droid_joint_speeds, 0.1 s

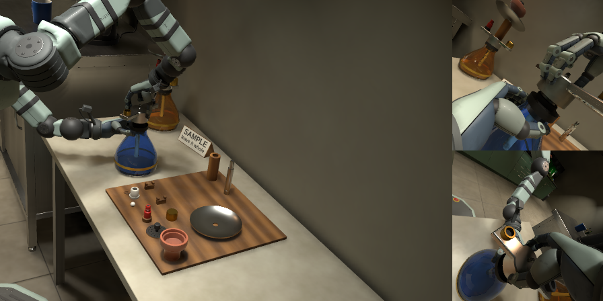R joints 124 8 -29 95 -65 -27 -76, 465 -240 193, 1 0 -100, 9 100 0, 50, tips 13 7 105, 20 69 105, 5 70 105, -9 35 48. L joints 56 -6 53 57 -49 16 -14, 474 -239 125, -1 -100 1, -100 1 -1, 46, tips 16 -4 104, 18 -61 105, 4 -64 105, -10 -71 102. Torso joints 726. Base. Camera -751 -937 834, 84 28 -46, 39 -91 15

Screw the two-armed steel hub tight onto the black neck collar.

[-0.06, -0.02, 0.02, -0.01, 0.03, 0.04, -0.02, 0.56, 0.000, 0.000, 0.000, 0.000, 0.000, 0.000, 0.000, 0.000, 0.000, 0.000, 0.000, 0.000, 0.00, 0.00, 0.00, 0.00, 0.00, 0.00, 0.00, 0.62, 0.000, 0.000, 0.000, 0.000, 0.000, 0.000, 0.000, 0.000, 0.000, 0.000, 0.000, 0.000, 0.000, 0.000, 0.000, 0.00]
